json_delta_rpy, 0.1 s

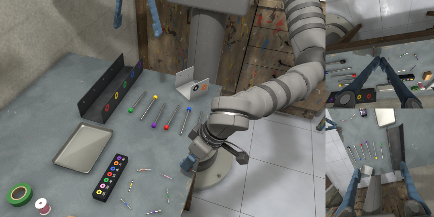R 400 -115 311, 0 0 -100, 2 -100 0, 124. L 620 149 48, 2 -32 -95, 97 -22 9, 0. Camera 1042 263 686, -66 -30 -69, -42 91 0

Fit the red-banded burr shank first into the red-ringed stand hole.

{"left": {"position": {"x": -3.5, "y": 4.0, "z": -1.0}, "rotation": {"roll": 3.9, "pitch": 0.5, "yaw": 0.9}}}
